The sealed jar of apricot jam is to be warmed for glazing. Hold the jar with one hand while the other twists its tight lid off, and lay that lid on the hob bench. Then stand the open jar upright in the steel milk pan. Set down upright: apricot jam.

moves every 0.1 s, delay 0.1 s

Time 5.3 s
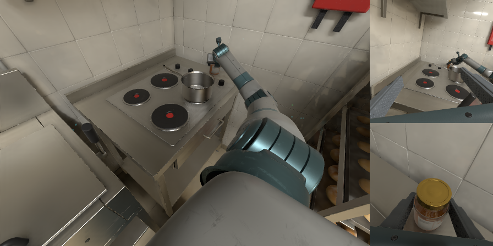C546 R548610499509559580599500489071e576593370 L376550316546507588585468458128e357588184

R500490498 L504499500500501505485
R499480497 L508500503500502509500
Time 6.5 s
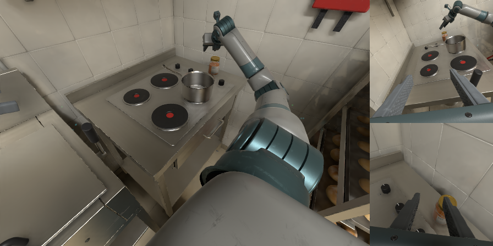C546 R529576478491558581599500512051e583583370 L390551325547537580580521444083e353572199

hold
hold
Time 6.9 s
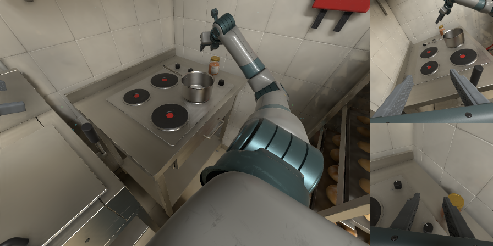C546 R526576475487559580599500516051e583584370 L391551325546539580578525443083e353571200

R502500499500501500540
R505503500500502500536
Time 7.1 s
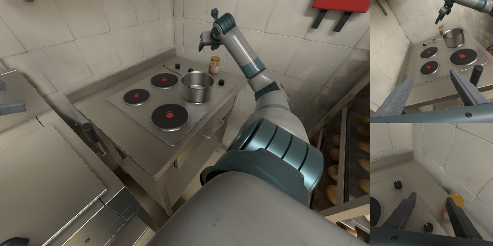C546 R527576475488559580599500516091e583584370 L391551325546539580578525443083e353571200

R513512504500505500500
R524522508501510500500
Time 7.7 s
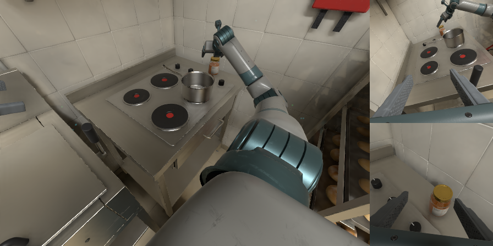C546 R541591481503559581600500496103e583591367 L391551325546539580578524443083e353571200

R519544527501507500500
R511539531
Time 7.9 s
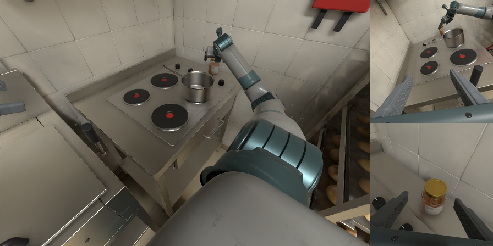C546 R544600486507559580600500491103e581594366 L391551325546539580578524443083e353571200

R506530531
R503523527
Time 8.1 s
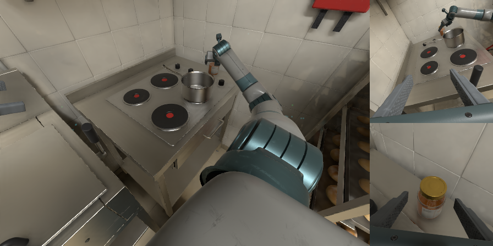C546 R546606492508559580599500490103e579595367 L391551325546539580578524443083e353571200

R502515520
R501508513
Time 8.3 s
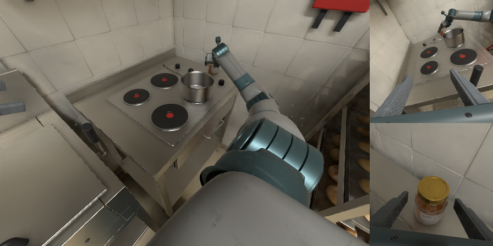C546 R546609496508559580599500490103e577594368 L391551325546539580578524443083e353571200

R500503506
hold
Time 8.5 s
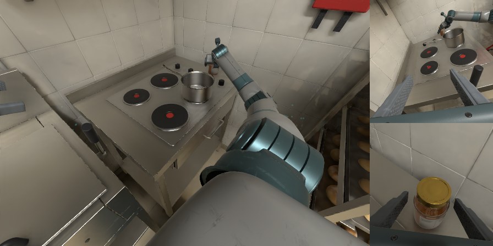C546 R546610498508559580599500490103e576594369 L391551325546539580578524443083e353571200

hold
R500498499500500500460
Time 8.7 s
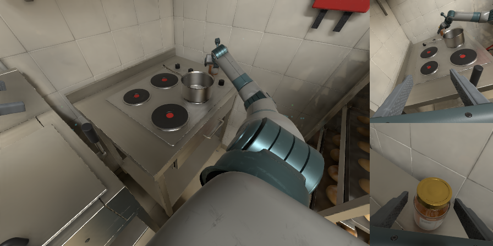C546 R546610498508559581600500490103e576594369 L391551325546539580578524443083e353571200

R501498499500500500460
R501498499500500500460
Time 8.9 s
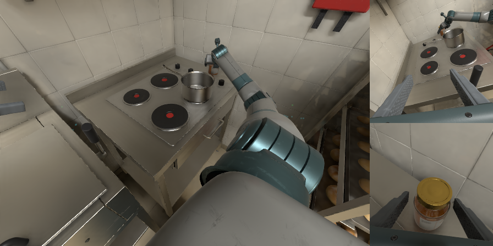C546 R546610498508559580599500490069e575594369 L391551325546539580578524443083e353571200

R500498498500500500482
hold
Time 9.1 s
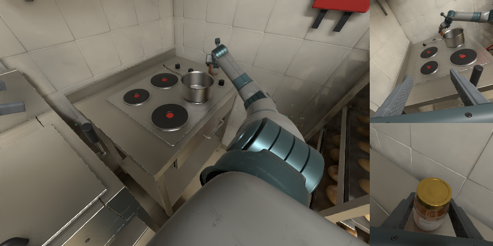C546 R546610498508559580599500490069e575594369 L391551325546539580578524443083e353571200

hold
R500495498 L502499499500501502496
R500490498e496499502 L504499500500502504500
R499480497 L507499502500504507500
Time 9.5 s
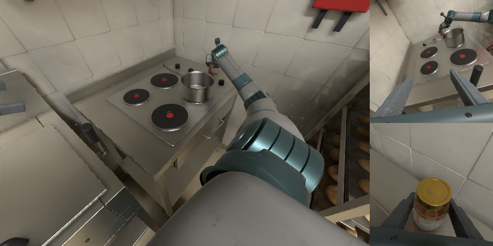C546 R546610498508559580599500490069e575594369 L392551325546540579578525442079e353570201

R497469495501499500500 L509500503500506511500
R492458490501497500500 L512500504500508515500
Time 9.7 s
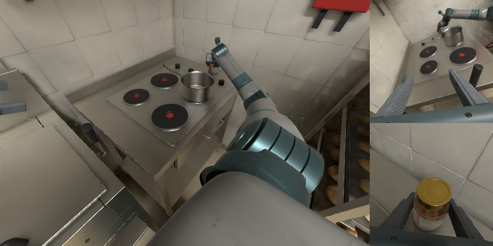C546 R546608498508559580599500490069e575592370 L393551326546542578575528440079e353569203

R487450484501495500500e505484505 L515500505500510517500
R481446477500493500500 L517500506500510519500
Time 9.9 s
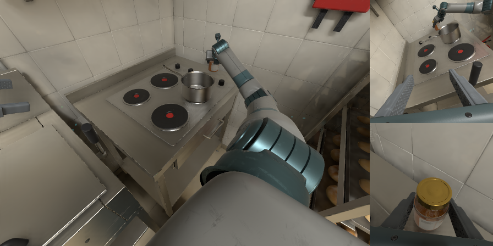C546 R544601496507559581600500492069e577590370 L395552327546546576569535437079e353566206

R475447470500491500500 L517500507500511520500
R469451464500489500500 L516500507500511520500
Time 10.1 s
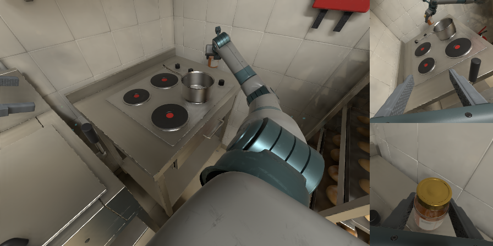C546 R541592492503559581600500496069e578587371 L398552329545551573560542432079e353562210

R464457458501487500500e508494498 L516501507499511520500
R461464454501485500500e506499497 L516501507499511520500
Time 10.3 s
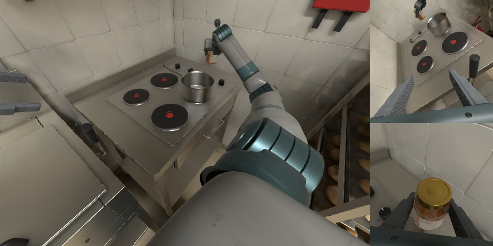C546 R536584486498559581600500503069e580585370 L401552330544557570550549428079e354559215

R459472451500484500500e504504496 L517500507499512520500
R457480449500484500500 L517501507499512519500
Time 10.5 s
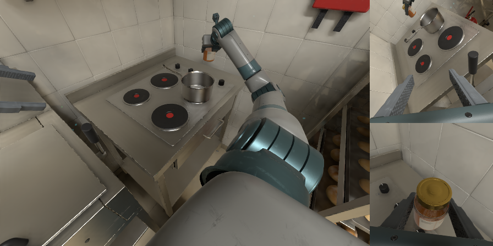C546 R529578478491559581599500512069e581586370 L403552332541563566539554425079e355554219

R455487446500483500500 L516500507499513519500
R454493444500482500500 L517501507499514518500
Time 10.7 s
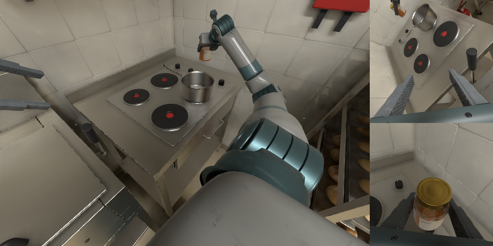C546 R521576470483559579598500521069e582587369 L406553333539568563526557422079e357550224

R453496443500481501500e499515494 L516500507498515517500
R453498442500481501500e497515495 L517501506498516516500
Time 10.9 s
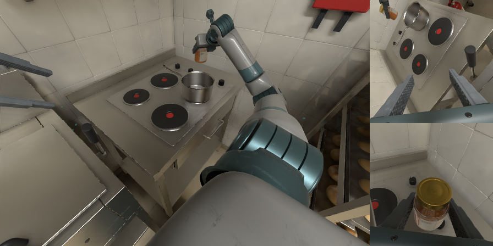C546 R513575460475559577595499531069e582589367 L409553335536572559513558420079e359547228

R453498442500481500500e497514496 L517500506497516516500
R454497441500480500500e495510498 L517501506497516516500
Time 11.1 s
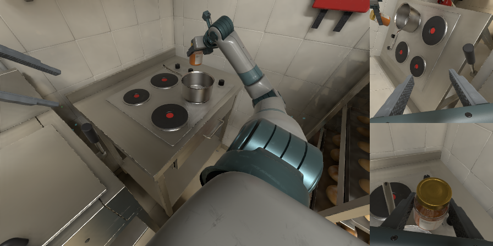C546 R505575451466559574591500542069e582592367 L412553336535577554500558418079e361543233

R454498440500479500500 L516500507497516516500
R454498440500479501500 L516500507498516516500
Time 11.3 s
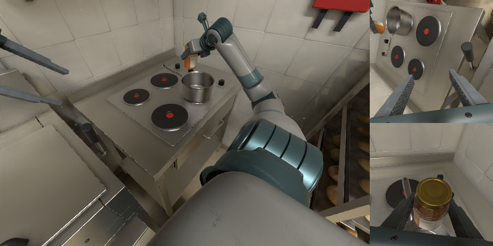C546 R498575441458559569586499552069e581593366 L415554338532581549486555418079e364539238

R454499440500479501500e495505500 L516500507498517516500
R455502440500479500500e493506501 L516500506497517515500
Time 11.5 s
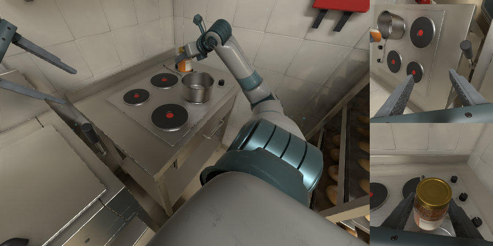C546 R490575431450559564579499562069e581594366 L417554340529585545473552419079e367536242

R455504440500479500500e492506502 L516501506496517514500
R456509440500479500500e491509501 L516501506496517513500
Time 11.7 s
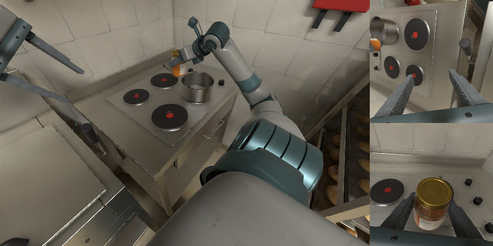C546 R482576421443559557571499571069e579595366 L420554341526588540460547421079e370533247

R457512440500479501500e490511500 L516500507496518512500
R458514440500479501500e489512499 L516500506495519512500
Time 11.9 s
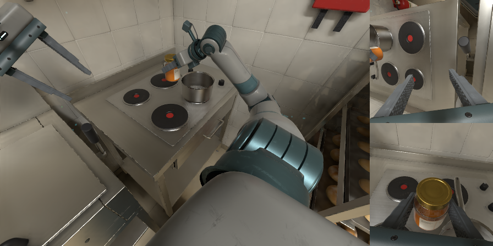C546 R475578411437559550562499579069e578596367 L423555342523591535449542425079e374530251

R458515440500480501500e487512500 L517500506495519511500
R458517440499480500500e484512502 L517499506494519511500
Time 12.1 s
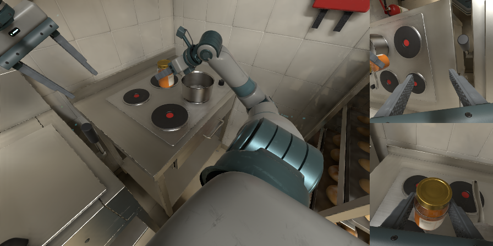C546 R468581401431559542552499586069e576598367 L426555344520593529438536431079e379527256

R458516440499480500500e480512504 L516500506494519511500
R458514439500480501500e476512504 L516501506494519511500
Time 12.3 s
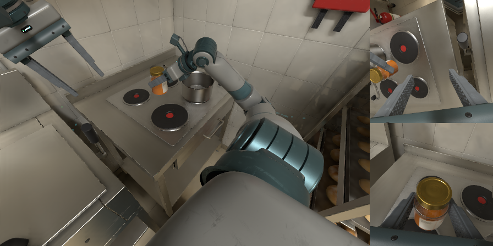C546 R460584391427559534541499591069e573600367 L428555345517596524428529437079e384524260

R458511439500480501500e471513505 L516502507495519511500e532482522
R459508439500480501500e466513506 L516506507494520510500e532480520
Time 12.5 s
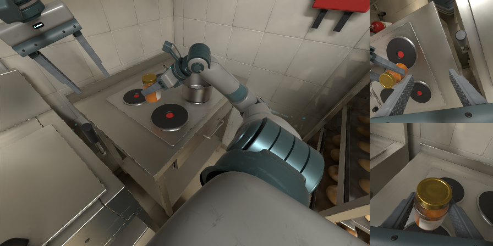C546 R453587381423559525531499595069e568602368 L431555347514597518419522445079e389522264

R460505440499480501500e461513507 L514511508494520509500e533480518
R463503445499482501500e461512506 L513519509493519508500e533487519
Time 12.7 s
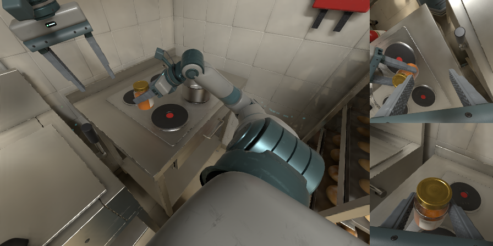C546 R448589373421559518522499597069e565603369 L433556348511598515414516452079e392520266

R468502453500485501500e463511505 L511525509494518508500
R476501464500489501500e471508502 L510527509494517507500
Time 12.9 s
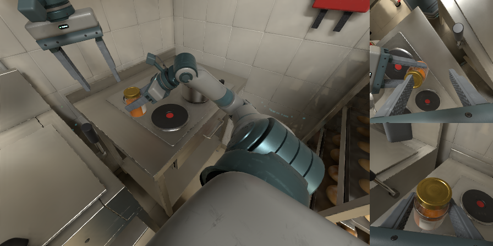C546 R440590362420559507509500600069e555606370 L436560350506600508407509465079e400516271

R484500474500492500500e480506502 L508526507495515505500
R492498485 L506520505496511504500
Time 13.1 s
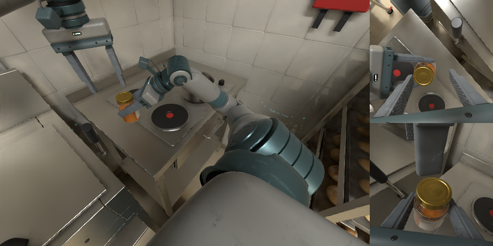C546 R436590356419559503503500600069e551607371 L438565352503600503403504474079e404518274

L504514502497507503500
R499498496 L503506500
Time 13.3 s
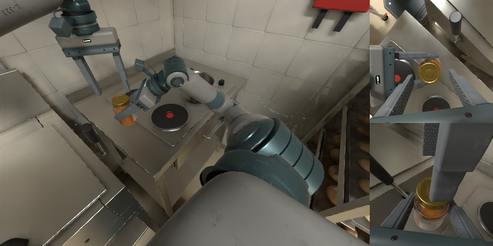C546 R435590354419559501501500600069e550607371 L438569353501600501402501481079e406520276

L502502499
hold
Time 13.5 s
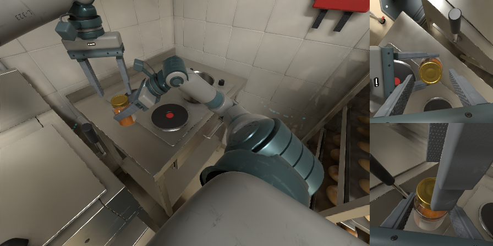C546 R435590354419559500500500600069e549607371 L439570353500600500402500482079e407520276

hold
hold
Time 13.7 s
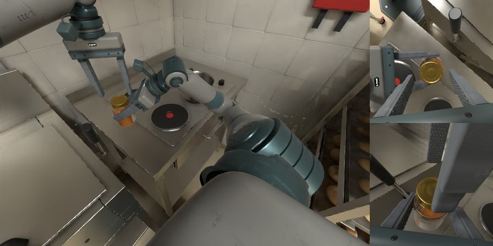C546 R435590354419559500500500600069e549607371 L439570354500600500402500482079e407520277

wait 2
L500498497
L501498496
hold
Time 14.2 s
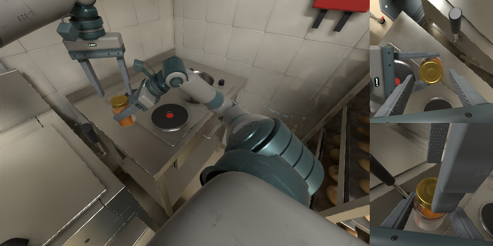C546 R435590354419559500500500600069e549607371 L439570353500600500402500482079e407520276

L501498497
hold
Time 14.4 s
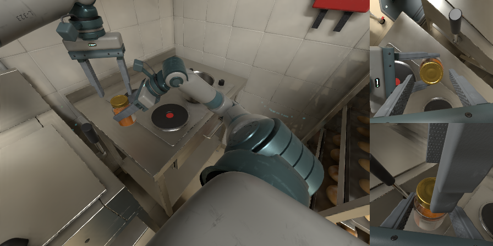C546 R435590354419559500500500600069e549607371 L439570353500600500402500482079e407520276

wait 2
L500504498
L499510499
